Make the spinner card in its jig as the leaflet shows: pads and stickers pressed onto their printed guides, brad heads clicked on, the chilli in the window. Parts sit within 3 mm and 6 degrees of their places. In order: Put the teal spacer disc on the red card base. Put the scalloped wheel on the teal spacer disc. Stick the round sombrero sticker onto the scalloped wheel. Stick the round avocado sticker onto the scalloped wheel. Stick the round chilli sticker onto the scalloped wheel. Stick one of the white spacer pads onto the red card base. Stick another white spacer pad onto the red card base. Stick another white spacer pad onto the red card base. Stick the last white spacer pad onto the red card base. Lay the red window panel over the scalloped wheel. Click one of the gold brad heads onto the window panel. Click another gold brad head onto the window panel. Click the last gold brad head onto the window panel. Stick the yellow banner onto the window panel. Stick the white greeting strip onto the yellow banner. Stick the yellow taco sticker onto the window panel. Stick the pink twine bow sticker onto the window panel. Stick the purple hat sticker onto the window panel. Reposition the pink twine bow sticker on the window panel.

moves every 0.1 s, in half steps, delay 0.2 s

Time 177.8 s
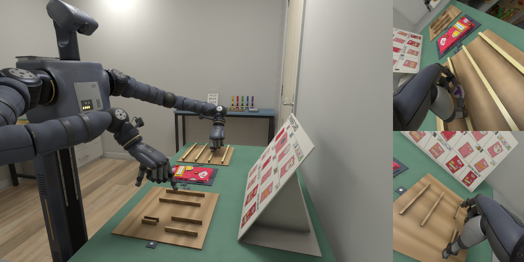C514 R468579407500600500597500476072t515488623i515605624m506544574r490540566l479539560e390533352 L520599536500600498525502597017t517476606i517431607m506456569r490459561l479461555e458537586

L500498500
L500496498
L500488498
L498478498t500495498i500505498m500499498r500499499l500500499
L491466485
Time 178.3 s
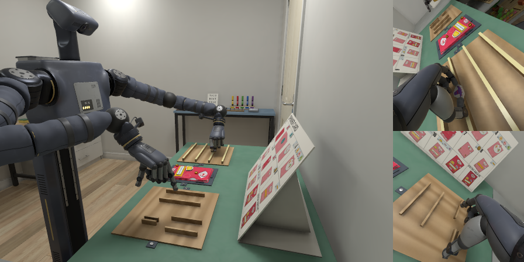C514 R468579407500600500597500476072t515488623i515605624m506544574r490540566l479539560e390533352 L520599536499600498525502597017t517476607i517431608m506456567r490459560l478459554e458537586

L483462463500502500500t501494498i501506498m500500497r500499497l500499498
L470472436500506500500
L460486413500506500500
L452496396500508500500t500494498m500499499r499499499l500500499
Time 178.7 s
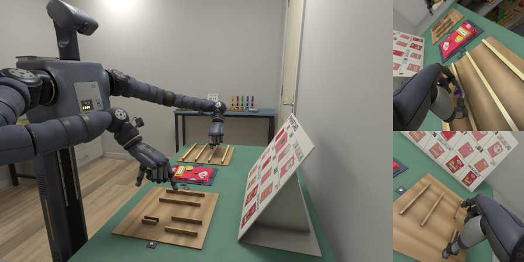C514 R468579407500600500597500476072t515488623i515605624m506544574r490540566l479539560e390533352 L518593533500600498525502597018t517476607i517431608m506455565r490458558l478459553e457535588

L448500390502508500500e518510476
L448500388500508500500e521510470
L448498388500508500500
L448498388500508500500
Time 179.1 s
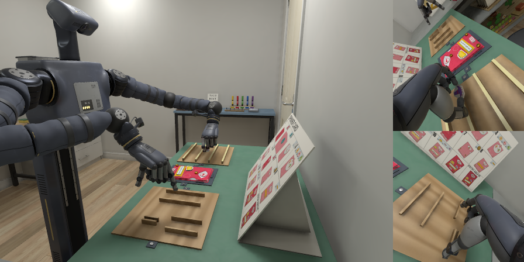C514 R468579407500600500597500476072t515488623i515605624m506544574r490540566l479539560e390533352 L510591515500600499530501595018t517476607i517431608m506455564r490457557l478458552e459537584

L448502390500508500500
L450506396500506500500
L453510404500506500500
L463518421500506500500
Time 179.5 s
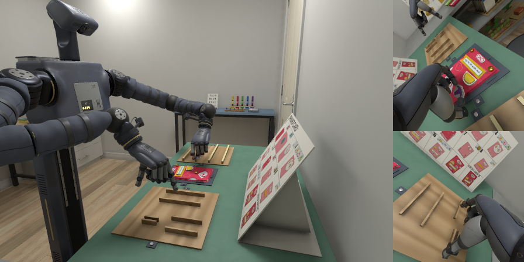C514 R468579407500600500597500476072t515488623i515605624m506544574r490540566l479539560e390533352 L499591491500600500536500593018t517476607i517431608m506455563r490457556l478459551e465541574

L473524440e510514459
L481524464500502500500
L488518479
L495510490
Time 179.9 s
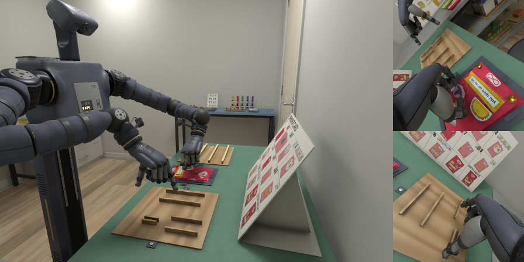C514 R468579407500600500597500476072t515488623i515605624m506544574r490540566l479539560e390533352 L489595471500600501540500592018t517476607i517431608m506455563r490457556l478459551e468546563

hold
hold
L500500502
hold
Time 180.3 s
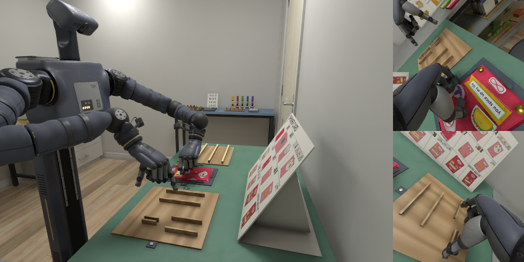C514 R468579407500600500597500476072t515488623i515605624m506544574r490540566l479539560e390533352 L487598468500600501540500592018t517476607i517431608m506455563r490457556l478459551e469547560

hold
L500506502
L500510502500498500500
L500512502
L500510502
L500510502
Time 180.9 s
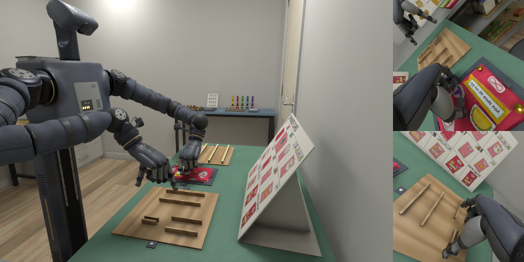C514 R468579407500600500597500476072t515488623i515605624m506544574r490540566l479539560e390533352 L488599468500600500540500592018t517476607i517431608m506455563r490457556l478459551e468547561

L500508500
L500506500
L500506500
L500506500
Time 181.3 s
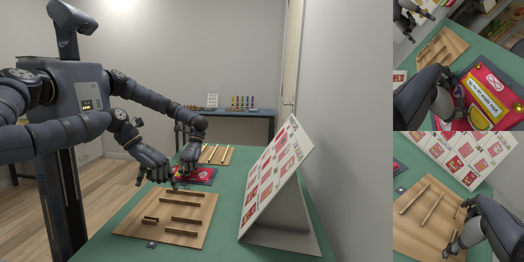C514 R468579407500600500597500476072t515488623i515605624m506544574r490540566l479539560e390533352 L488601469500600500539500592018t517476607i517431608m506455563r490457556l478459551e468548561

L498508500t500496499i500505499
L498504500t500498500i500502500
L498500500500500500500t500501500i500499500
L500500500t500502500i500497500
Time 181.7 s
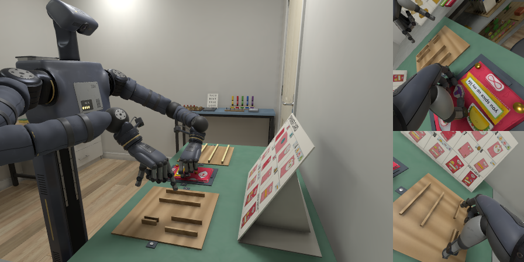C514 R468579407500600500597500476072t515488623i515605624m506544574r490540566l479539560e390533352 L488601468500600500539500592018t517476607i517431607m506455563r490457556l478459551e468549561

Lt500503500
Lt500502500
Li500499500m500501505r500502504l500500501
L500496500t500501499i500498500m500502507r500501504l501502505
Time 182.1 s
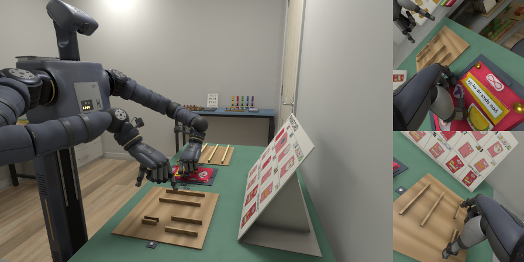C514 R468579407500600500597500476072t515488623i515605624m506544574r490540566l479539560e390533352 L488601468500600500539500592021t517478607i517429607m506455563r490457556l478459551e468549561

L500490500m500502508r500501505l501501504
L498480502t500501500m500500506r500500502l501503504
L493464507500498500500r500500502l501502503
L483454516500496500500m500499502r500500502l501501503
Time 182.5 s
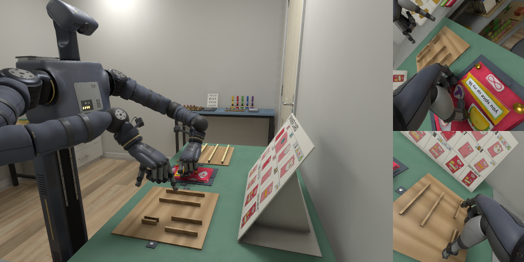C514 R468579407500600500597500476072t515488623i515605624m506544574r490540566l479539560e390533352 L488601468500600500539500592022t517479606i517427607m506457569r490458560l478460554e468548561

L463464535498490500500
L445486553498486500500m500500501r500500502
L443508555498488502500l500500501
L456520544498490502500
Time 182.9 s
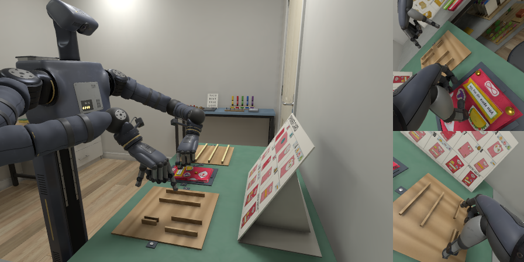C514 R468579407500600500597500476072t515488623i515605624m506544574r490540566l479539560e390533352 L484593472500600500536500593024t517480606i517427607m506456574r490458563l479462558e467545567

L472522527i499500500r500501501l500499501
L483518516500496500500e488494521
L491510507
Lr500501501
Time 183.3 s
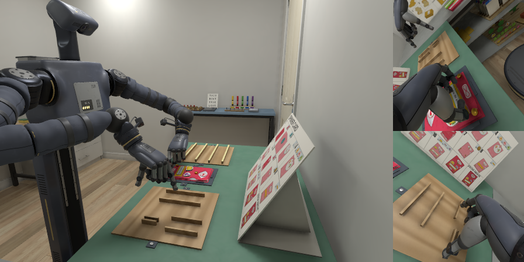C514 R468579407500600500597500476072t515488623i515605624m506544574r490540566l479539560e390533352 L474595481500600498529502596023t517480606i517427607m506456574r490458564l479462559e459545579

hold
hold
L500504496
L499510494
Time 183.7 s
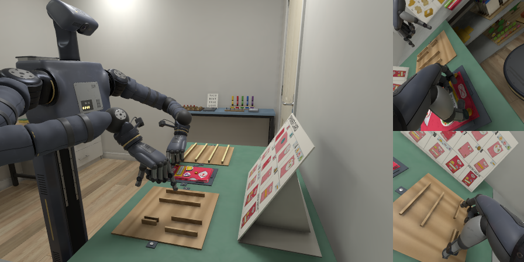C514 R468579407500600500597500476072t515488623i515605624m506544574r490540566l479539560e390533352 L473597483500600498528502596023t517480607i516427607m506456574r490460566l479461560e459544581

L497516492500498500500
L497516494
L498514496
L500510498t500495500i500504500
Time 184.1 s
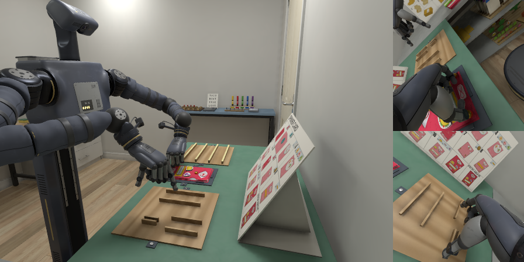C514 R468579407500600500597500476072t515488623i515605624m506544574r490540566l479539560e390533352 L472599481500600498527502596023t517480607i516427607m506456574r490460566l479461560e459545580

L500508498t500498500i500502500
L500506500t500495499i501504499m500500497r500500498l500500498
Lt500494498i501504498r500500497l501500497
Lm500500497
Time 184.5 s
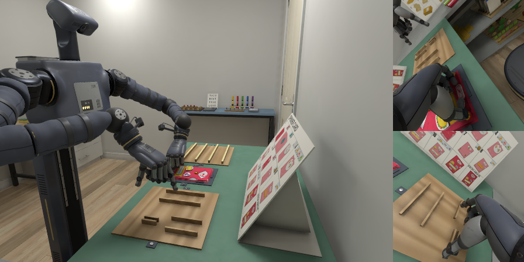C514 R468579407500600500597500476072t515488623i515605624m506544574r490540566l479539560e390533352 L473601481500600499527501596021t517479607i517429607m506456574r490460566l479461560e459546579

Lt500494499i500503500m500500497r500500497l501499497
Lt501495499i500502500m500500497r500500497
Lt501495499i500502500m500500497l500500498
Lt501501501i500498502m500500505r500500502l500500502
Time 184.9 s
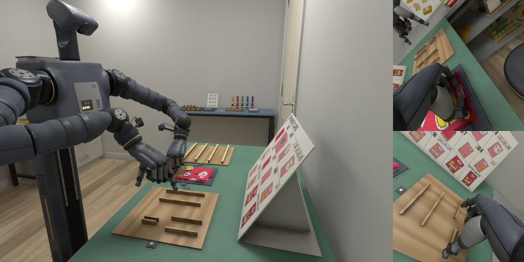C514 R468579407500600500597500476072t515488623i515605624m506544574r490540566l479539560e390533352 L473601481500600499527501596015t516475605i518433606m506456570r490460562l479460556e459546579

hold
Li499497502r500501503l500500502
Lr500500502l500500502
L498502500r500500502
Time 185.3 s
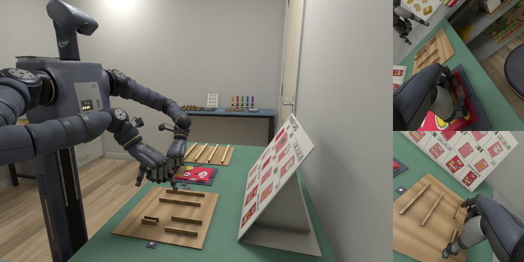C514 R468579407500600500597500476072t515488623i515605624m506544574r490540566l479539560e390533352 L473601481500600499527501596015t517474606i518433607m506456573r490460563l479460557e459546579

Lt501501501i499497502
L498496500l500501501
L498490500i500501500
L500486500
L500484500t500499500
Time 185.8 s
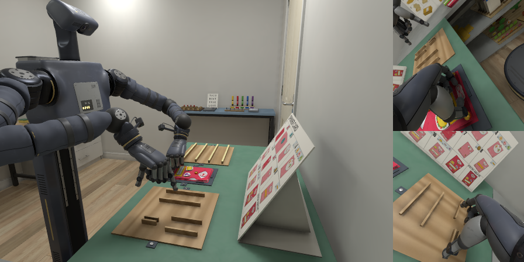C514 R468579407500600500597500476072t515488623i515605624m506544574r490540566l479539560e390533352 L472601481500600499527501596017t517475607i517430609m506456574r490460565l478460559e459546579

Li500501499
hold
hold
Lt499506500i499494500
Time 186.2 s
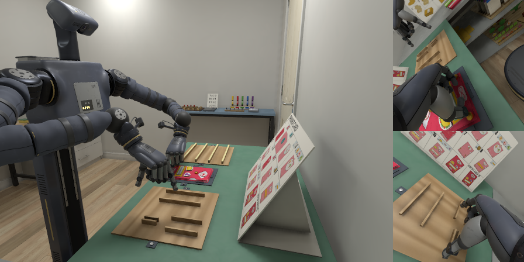C514 R468579407500600500597500476072t515488623i515605624m506544574r490540566l479539560e390533352 L472598481500600498527502596016t517475607i517431608m506456574r490460566l478461559e459545579

L500502502
L500506502
L500508500
L500510500
L500510500
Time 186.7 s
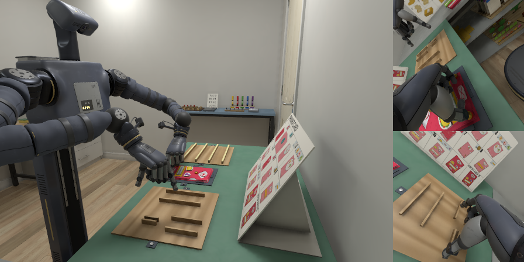C514 R468579407500600500597500476072t515488623i515605624m506544574r490540566l479539560e390533352 L472599481500600498527502596024t517480607i516426608m506456574r490460566l478461559e459545579

L500508500
L500506500
L500506500
L500506500t500500499
